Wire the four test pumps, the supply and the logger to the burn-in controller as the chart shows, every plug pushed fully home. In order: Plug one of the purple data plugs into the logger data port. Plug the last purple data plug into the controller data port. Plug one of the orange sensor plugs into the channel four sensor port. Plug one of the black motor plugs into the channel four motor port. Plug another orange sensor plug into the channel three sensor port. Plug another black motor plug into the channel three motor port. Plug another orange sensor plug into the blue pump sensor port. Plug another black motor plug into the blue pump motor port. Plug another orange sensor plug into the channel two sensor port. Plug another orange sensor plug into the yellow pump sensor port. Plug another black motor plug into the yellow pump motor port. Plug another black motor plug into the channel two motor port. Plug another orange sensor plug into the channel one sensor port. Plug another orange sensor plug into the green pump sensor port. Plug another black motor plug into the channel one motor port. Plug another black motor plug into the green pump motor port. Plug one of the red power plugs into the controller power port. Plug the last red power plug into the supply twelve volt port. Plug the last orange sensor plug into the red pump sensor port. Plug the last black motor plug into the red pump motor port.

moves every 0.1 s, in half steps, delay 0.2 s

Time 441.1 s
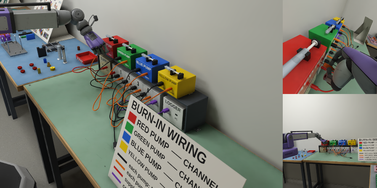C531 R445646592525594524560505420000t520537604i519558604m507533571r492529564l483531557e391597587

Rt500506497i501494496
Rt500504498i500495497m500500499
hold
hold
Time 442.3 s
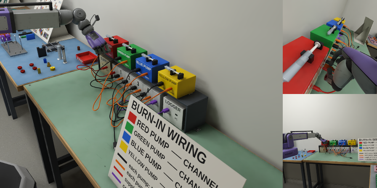C531 R447646593525594524560505420000t517537604i520556603m507533570r492529564l483531557e392597589

R507500503505506503500t506524481
R509500504505506503500
R511502505505506503500
R511502505505506503500
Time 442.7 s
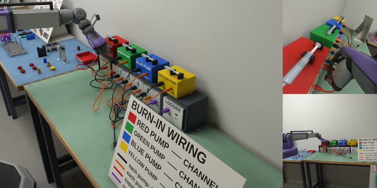C531 R447646594525593526557507418000t517538604i519556603m507533570r492529564l483531556e393597589

R511502505505506504500
R511502505505506504500
R513502506
R513502506
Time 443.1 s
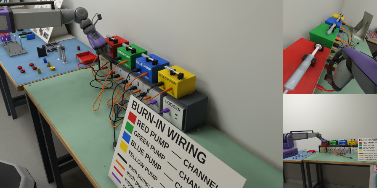C531 R448646594525593528554511417000t517538604i519556603m507533570r492529564l483531556e395596589

hold
hold
Rt504522482i505480483
hold
hold
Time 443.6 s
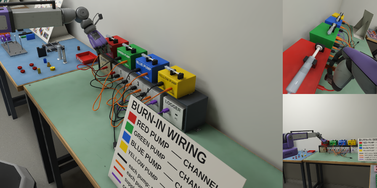C531 R448646595524593529553512416000t517538604i519556603m507533570r492529564l483531556e397596590

R502502501496496498500
R497498497491492496500t504518487i504484488
R495498496t501507496i501494496r500500499
R497498497496498498500t499500500i500501500r500499500
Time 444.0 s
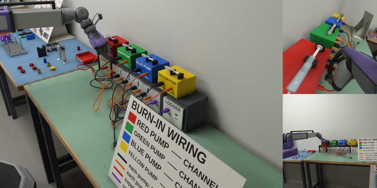C531 R448646595525593528555510417000t517538604i519556603m507533570r492529564l483531556e396596590

Rt499499500r499500500
Rt499498500i500501500r500501500
Ri500501500r500501500
Rt500496501i500503501
Rt500493500i499507502m500500504r499500503l500500503
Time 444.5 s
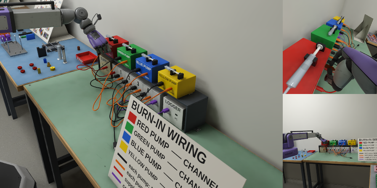C531 R448646594525593526557507418000t517536604i519558603m507533570r492529564l483531556e395596590

Ri498508502m500502509r499499506l499500508
Rt501498499i499504501m500502509r499501510l500500506
Rl500501508
Rm500501503r500502505
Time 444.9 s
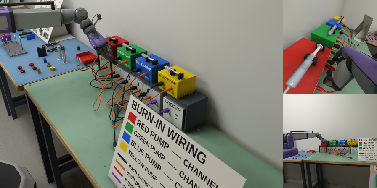C531 R448646594525593526556507418004t516530605i518565605m507533574r492529568l483530560e395597590

Rm500501503r500502503l500502506
Rr500501502l500501502
Rm499501503l500501502
Ri500499500m499501503l500500502
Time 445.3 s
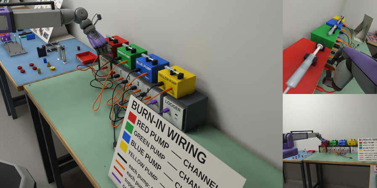C531 R448646594525593526556507418005t517530604i518566605m507535581r492531577l482532568e395597590

R494490495t500499500i500501500m500501503
R484478488
R473462478t500498500m500501502
R461450464500504500500m500500502
R458444456500510500500t500498500i499501500
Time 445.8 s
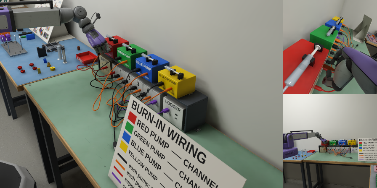C531 R446644593525593526556507418007t517530604i518567605m507536585r492531578l482532570e393595589

R465446453500518500500
R475456455499520502500i500501500
R483466466499516502500
R489478477499510502500
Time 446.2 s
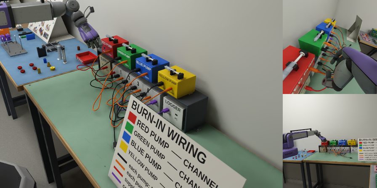C531 R439633585528593524550507413009t517528604i517567605m507536586r492531578l482532570e387587584

hold
hold
hold
B501499500
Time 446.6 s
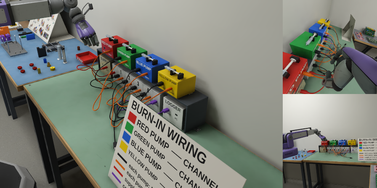C531 R437630581528594522544508411009t517527604i518568605m507536587r492531578l482532570e386583582

B504493500
B511482500
B518469499
B525458499
B529451499
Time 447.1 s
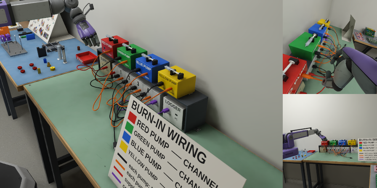C531 R441630577528594521544507411009t517527604i518568605m507536587r492531578l482532570e391583576

B530450499
B528451499
B525457500
B520466500
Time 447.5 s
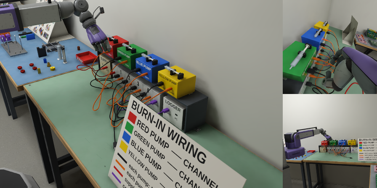C531 R455630561528594522544508410009t517527604i518568605m507536587r492531578l482532570e403583562

B513478499
hold
hold
hold
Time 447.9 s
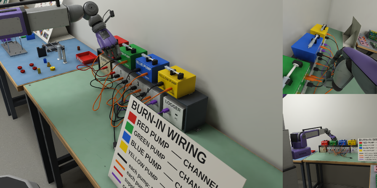C531 R467630547528594522544508410009t517527604i518568605m507536587r492531578l482532570e415583549

hold
hold
hold
hold
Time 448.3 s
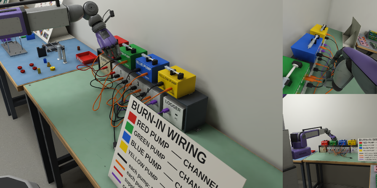C531 R467630548528594521544507410009t517527604i518568605m507536587r492531578l482532570e415583548

R498498495500502500500
R498504481500508500500
R496512465502518501500
R496520446501528503500
R496526432501536503500
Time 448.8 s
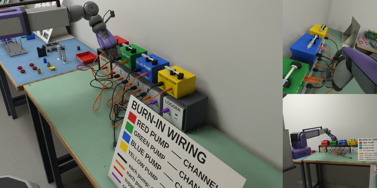C531 R467630546528594521542507409009t517527604i518568605m507536587r492531578l482532570e415583548

R495530425501540503500
R494532422501542503500
R494530422501542503500
R494530422500542504500
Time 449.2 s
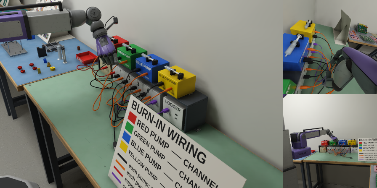C531 R466636534531594515520509403009t517527604i518568605m507536587r492531578l482532570e418587542

R494530422500542504500
R494530422500542504500
R495530421501542503500
R496530423501542503500
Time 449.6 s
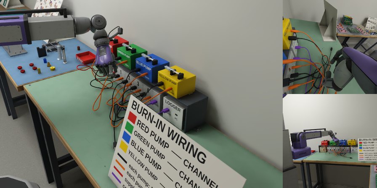C531 R465642519532594507492510401009t517527604i518568605m507536587r492531578l482532570e424592534

R496530423501542503500
R496530423501542503500
R496532423500542504500
R497532424500542504500
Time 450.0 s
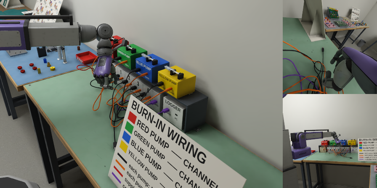C531 R464649501531595497460511409009t517527604i518568605m507536587r492531578l482532570e433598522

R498532427500542504500
R501532430498542504500
R502532433498542504500
R503532435500542504500
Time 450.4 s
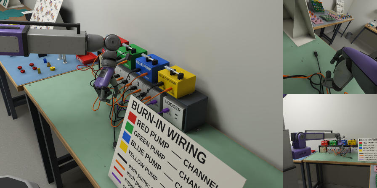C531 R464655488527596490438510422009t517527604i518568605m507536587r492531578l482532570e440602512

R505532436499542506500
R505534441499540506500
R506538443499540506500
R504542447499538506500
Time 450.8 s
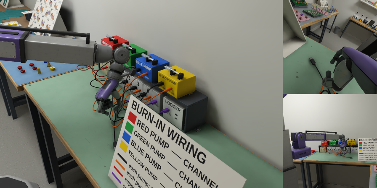C531 R465662475520596483418507443009t517527604i518568605m507536587r492531578l482532570e450609500

R506542459500528504500
R503538475499518502500
R500522487
R498508495500504500500
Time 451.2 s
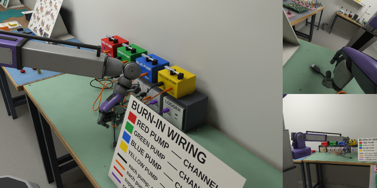C531 R466670465511597479406503465009t517527604i518568605m507536587r492531578l482532570e460617489

hold
hold
hold
hold
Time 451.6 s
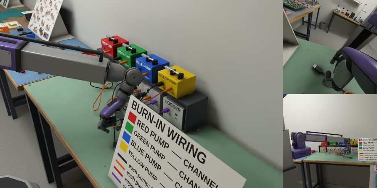C531 R466674463510597478405503469009t517527604i518568605m507536587r492531578l482532570e461620486

hold
R499496502
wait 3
R501518487500498500500
R505538476
R506556472500498500500
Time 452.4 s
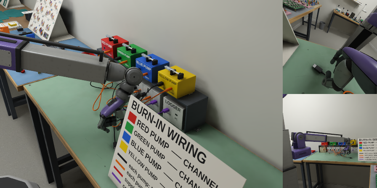C531 R466673463510597478405503469009t517527604i518568605m507536587r492531578l482532570e461620487

R506558477500498500500
R502550486
R499538493
R498518499
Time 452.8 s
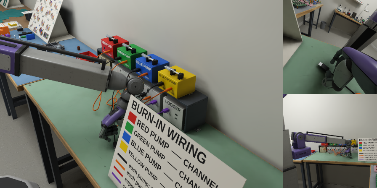C531 R467683459510597478405503468009t517527604i518568605m507536587r492531578l482532570e463628483

hold
R500506500t500503500i500498501
Rt500505500i500497501
hold
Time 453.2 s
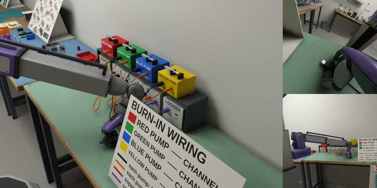C531 R467687458510597478405502468009t517528604i518567604m507536586r492531578l482532570e463632483

Ri500497501
Rt500503500i500497501
Ri500496500
Rt500503500
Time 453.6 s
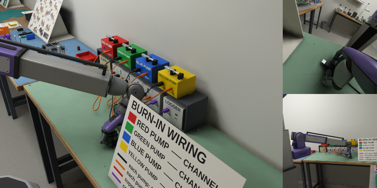C531 R467687458510597478405502468003t518532604i518564604m507536586r492531578l482532570e463632483

R500506500t500500501i500501501
R500506500t500503498i500497499m500500499r500500498l500500499
Rt500507497i501492497m500498496r500499496l501499497
Rt501510495i502489495l502499496
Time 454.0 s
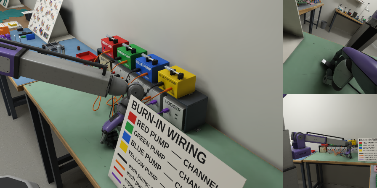C531 R467687458510597478405503468001t518533603i519562603m507536586r492531578l482532570e463632483

Ri502491496m500498496r500499496l502500496
Rt501511496i502490496m500498496r500499496l502500496
Rm500498496r500499496l501499496
Rm500499496r500499496l501499496
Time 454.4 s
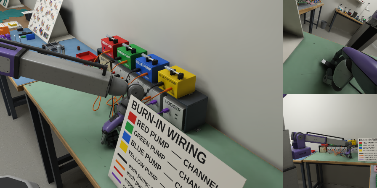C531 R467688458511597478405503468000t518534603i519561603m507534582r492530574l483531565e463632483

Rt501511495i501490495m500499496r500499496l500499496
Rm500499496r500499496
Rm500499496r500499496l500500498
Rm500500496r500500496
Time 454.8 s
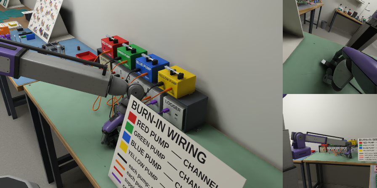C531 R467688458511597478405503468000t518535603i519561603m507532576r492529569l483530559e463632483

R498502499t501513493i502487493l501501499
R495486502499496502500t502517490i504484490m500501498r500500497
R488470508499492502500t502518489i504483489m500501498r500500497l500501499
R468462523499482502500i503484490m500501498
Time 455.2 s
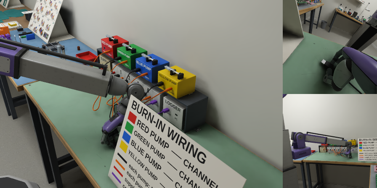C531 R467687458511597478406503467000t518535604i519560603m507532572r492529566l484530558e463632483

R448464538499472502500t502514492i502489494m500500498r500500497l500500499
R435474550498464504500t502509495i501492497
R435482556498462504500t502511493i502490495
R437490561499462502500t502513492i502488493l501500501
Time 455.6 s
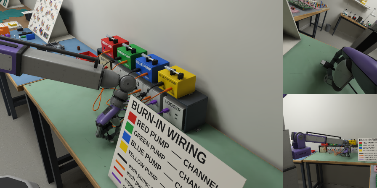C531 R459681465513597479413501451000t517535604i519560604m507532570r492528564l483531556e451626492

R440494565500462500500t502515490i503486491
R441496567500462500500t502517489i503484490
R441496567502462501500t503519488i504483489
R443496566502464501500t503520487i504482488
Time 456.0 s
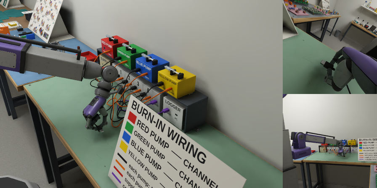C531 R449679476517597482427500432000t517535604i519560604m507532569r493528563l483531556e437625502

R445498567502464501500
R448498566500466500500
R450498565501466503500
R452498566501466503500
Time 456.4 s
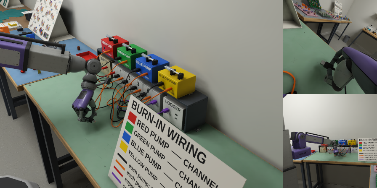C531 R438679490520597487446500416000t517535604i519560604m507532569r493528563l483531556e418624515

R455496565501468503500
R457496566502470501500
R458496567503470503500
R461496566503470503500t503518488i503485490
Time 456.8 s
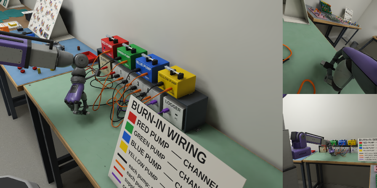C531 R428679503521597491466499406000t517535604i519560604m507532569r493528563l483531556e403623525

R466496566503472503500t503516490i503486492
R468494565502472501500t503515491i502488493
R473494564502472501500t503513492i502490494
R475494563502474501500t502511493i502491495
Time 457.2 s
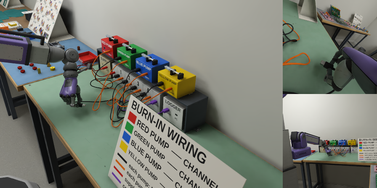C531 R421678517521598497486500401000t517535604i519560604m507532569r493528563l483531556e391622535

R477494564502476501500
R480492563502474501500t502510494i501492496
R482492562500476500500
R486492555500478500500
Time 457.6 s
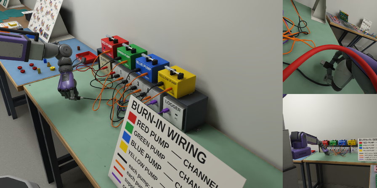C531 R416677530521598501504500400000t518535604i519561604m507532569r493528563l483531556e382621543

R488494545502482501500
R493496525
R496496509502496501500
hold
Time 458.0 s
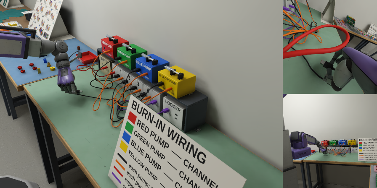C531 R413676541520598503518500402000t518535604i520561604m507532569r493528563l483531556e376620550

hold
hold
hold
R501500498
R502500496
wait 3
